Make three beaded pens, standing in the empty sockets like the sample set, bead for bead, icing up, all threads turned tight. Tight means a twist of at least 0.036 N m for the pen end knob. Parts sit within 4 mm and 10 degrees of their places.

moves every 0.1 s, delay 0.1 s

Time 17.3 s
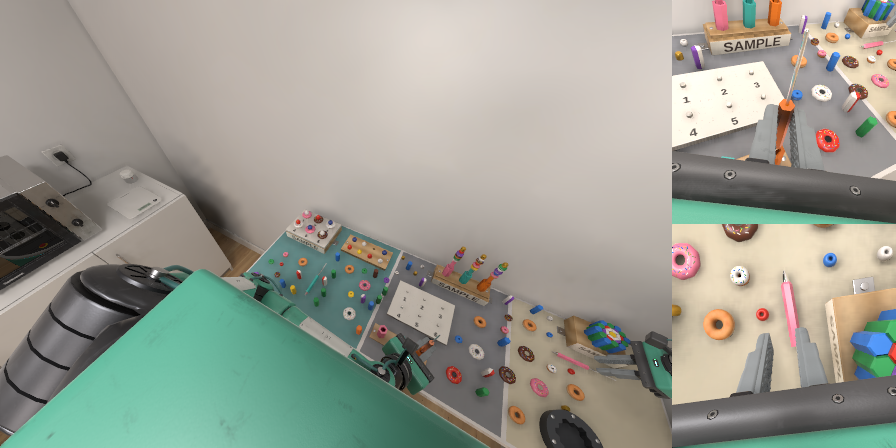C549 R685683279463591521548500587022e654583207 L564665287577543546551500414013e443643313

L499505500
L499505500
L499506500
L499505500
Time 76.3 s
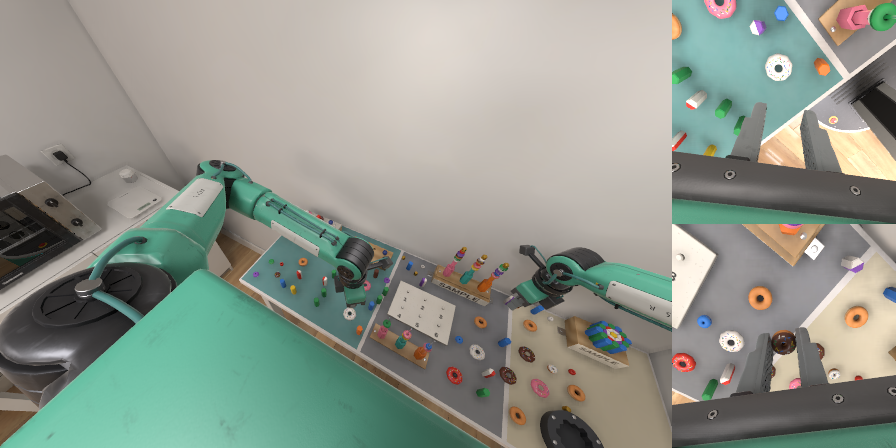C549 R630659313500600501595500531022e653561234 L509660318501600500516500401033e430585356

R438476491e495487514 L444508533500490500500
R437481491e493490519 L444510533500490501500
R435486491e489495526 L444511534501490501500
R435489491500500500500 L446512534501490500500
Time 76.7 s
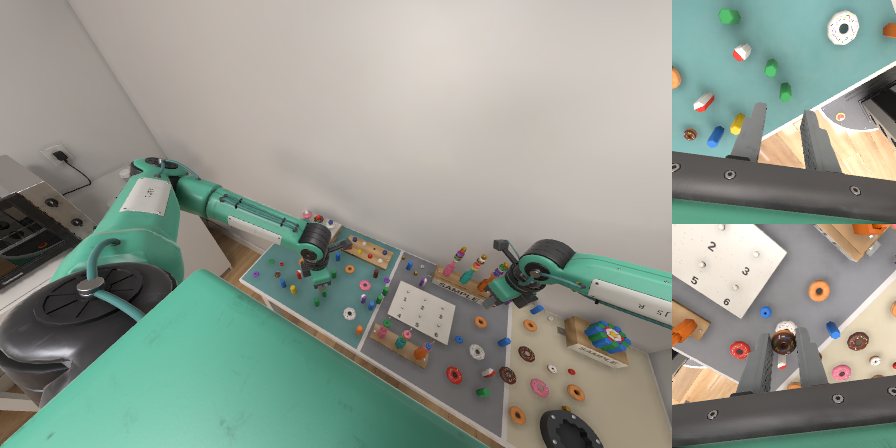C549 R604651310500600500595500531022e651555239 L485664332500600500530500405033e402578348

R435495489 L447514534500490500500
R434496489 L448515536500490500500
R434500489e477504540 L451519536500490500500
R434502490 L453523537500491500500
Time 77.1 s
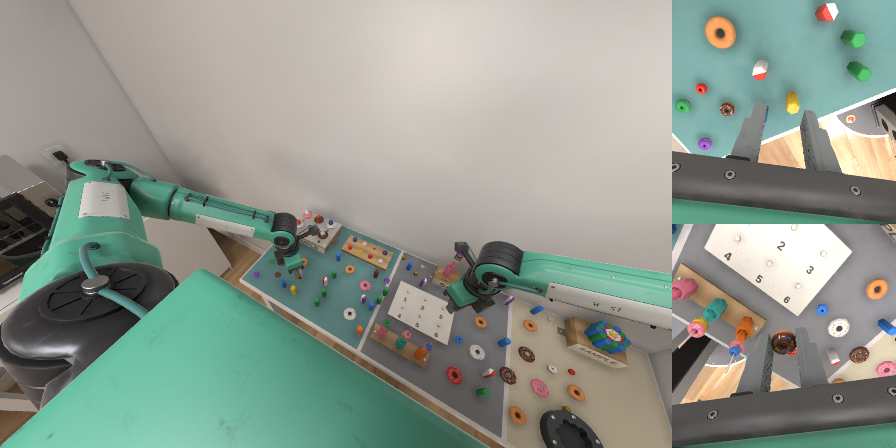C549 R577648306500600500595499531022e645555252 L464670347501600500543499410033e383572336

R435504490 L458529537501492500500
R439506491 L465532535501494501500
R447507491 L477533529500495501500
R458507492e471511528 L489530522500497500500
